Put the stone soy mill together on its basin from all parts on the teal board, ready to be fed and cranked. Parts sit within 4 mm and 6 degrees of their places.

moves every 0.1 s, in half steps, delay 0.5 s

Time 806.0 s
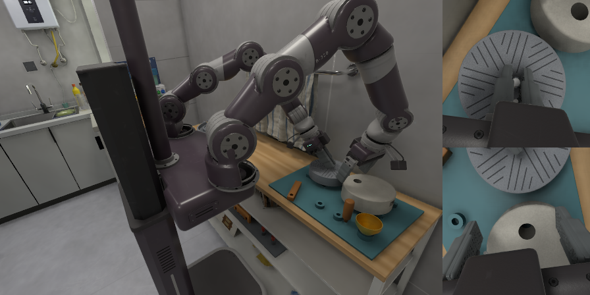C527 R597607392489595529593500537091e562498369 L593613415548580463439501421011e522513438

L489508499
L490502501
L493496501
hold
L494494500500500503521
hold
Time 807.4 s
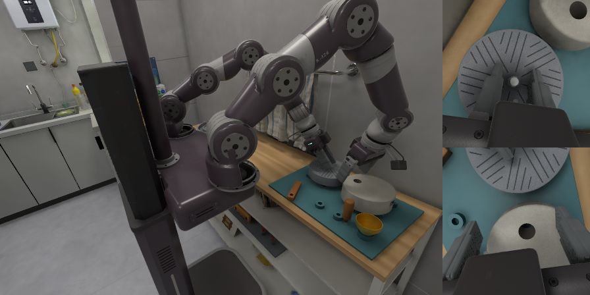C527 R597607392489595529593500537091e561497369 L592612415545582464439499421032e522511438

L494496502
hold
hold
L500504497
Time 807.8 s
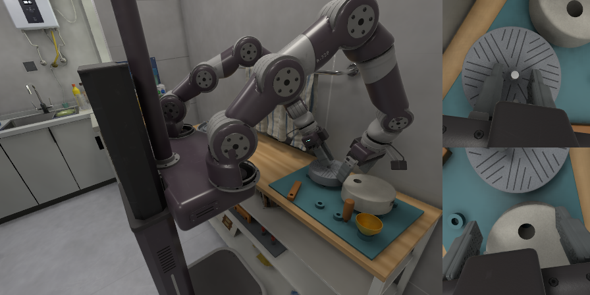C527 R597607392489595529593500537091e561497369 L590609417545582464439499421032e520508439

L506508495502500499500
L511516491
L514520488
L509516492
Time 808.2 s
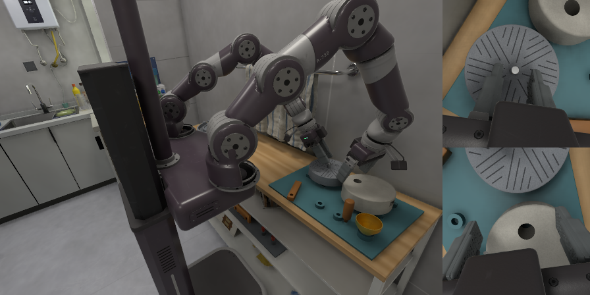C527 R597607392489595529593500537091e562497369 L589607418545582464439499421032e519507439

L505508496
hold
hold
L498498501
